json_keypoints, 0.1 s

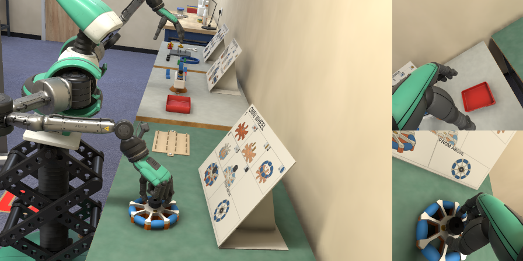R 310 -530 51, -1 0 -100, 89 -45 -1, 28, tips 15 17 124, 14 76 125, 7 43 70, -10 41 60, -22 41 54. L 419 329 348, 0 0 -100, -100 0 0, 96, tips 15 12 123, 21 -106 124, 4 -106 125, -13 -107 122, -28 -104 102. Base. Camera 171 -1469 663, 22 90 -38, 97 -18 13
{"right": {"points": [312.0, -530.6, 170.7, 288.8, -519.4, 51.1, 331.6, -541.1, 50.4], "thumb": [14.5, 16.5, 124.0], "index": [14.4, 76.1, 125.2], "middle": [6.6, 42.9, 69.7], "ring": [-9.9, 41.3, 60.3], "little": [-22.0, 40.9, 53.8]}, "left": {"points": [419.0, 328.6, 468.2, 361.1, 328.5, 348.1, 477.1, 328.5, 348.2], "thumb": [15.1, 12.0, 123.1], "index": [21.1, -105.7, 124.2], "middle": [4.0, -106.2, 125.3], "ring": [-12.5, -106.9, 121.5], "little": [-28.1, -104.4, 102.2]}, "base": [0.0, 0.0, 0.000]}

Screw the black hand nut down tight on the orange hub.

{"right": {"points": [311.7, -531.0, 171.5, 287.4, -530.1, 51.5, 335.2, -531.7, 51.4], "thumb": [14.7, 16.8, 124.1], "index": [15.2, 75.7, 125.2], "middle": [6.6, 43.7, 72.9], "ring": [-9.9, 39.3, 64.3], "little": [-22.0, 39.9, 56.8]}, "left": {"points": [419.8, 328.4, 467.7, 361.8, 328.4, 347.8, 477.8, 328.4, 347.7]}}
